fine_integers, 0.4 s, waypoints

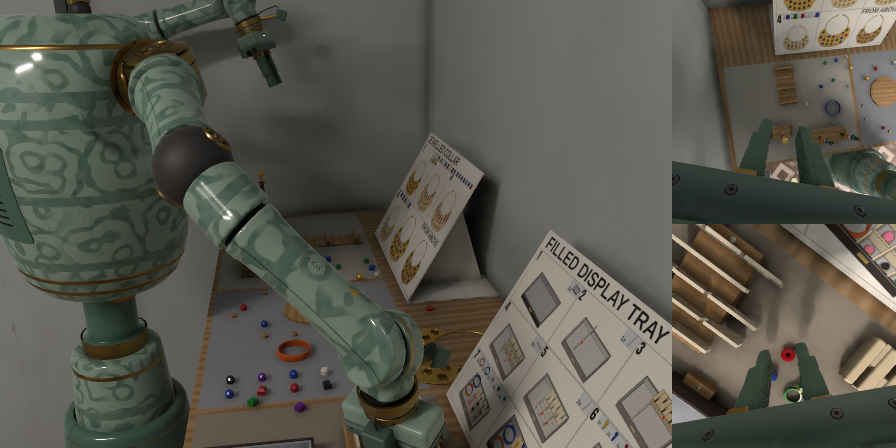R 17 -716 35, 25 5 -97, 16 -99 -1, 26. L 556 124 408, 19 -34 -92, -86 -50 0, 26. Base. Camera -505 -1141 591, 67 67 -32, 70 -71 -4
1707,-71618,3472,-30753,-2492,-3983,2615,55643,12375,40837,25139,-14417,5048,2640,0,0,0

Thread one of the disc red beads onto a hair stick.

1705,-71633,3206,-30771,-2501,-3950,2615,55666,12386,40812,25140,-14418,5046,2640,3,2,4
